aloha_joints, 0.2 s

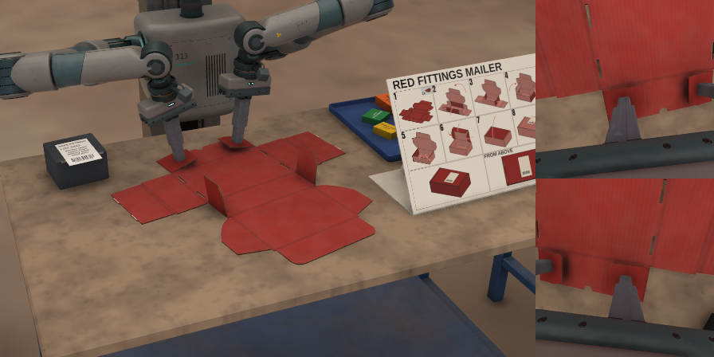R joints 110 47 -91 117 -66 88 -122, 499 -181 26, -4 17 -99, 22 -96 -17, 0. L joints 121 21 -101 118 114 -69 106, 462 -16 26, 4 -16 -99, 23 -96 17, 0. Torso joints 464. Base. Camera 2156 -630 917, -81 33 -49, 38 93 1
[2.116, 0.361, -1.758, 2.054, 1.985, -1.198, 1.845, 0.00, 1.922, 0.814, -1.586, 2.041, -1.154, 1.530, -2.126, 0.00, 0.464, 0.000, 0.000, 0.000]

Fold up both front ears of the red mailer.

[2.131, 0.364, -1.750, 2.050, 2.007, -1.223, 1.837, 0.00, 1.969, 0.813, -1.570, 2.001, -1.123, 1.606, -2.144, 0.00, 0.464, 0.000, 0.000, 0.000]
